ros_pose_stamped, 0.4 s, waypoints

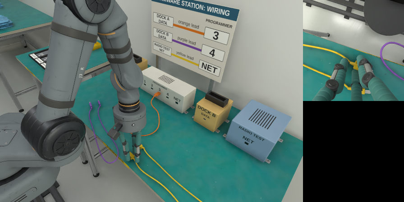R 360 -139 20, -12 -14 -98, -87 49 4, 23. Base. Camera 114 -475 611, 55 54 -64, 70 -71 0
pose: {position: {x: 0.3602, y: -0.1394, z: 0.0204}, orientation: {x: 0.502, y: -0.859, z: 0.030, w: 0.090}}
gripper: {position: 0.0226}
base: {forward: 0.0000, left: 0.0000, turn_left: 0.000}

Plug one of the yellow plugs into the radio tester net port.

pose: {position: {x: 0.3499, y: -0.1381, z: 0.0186}, orientation: {x: 0.500, y: -0.863, z: 0.062, w: 0.032}}
gripper: {position: 0.0000}
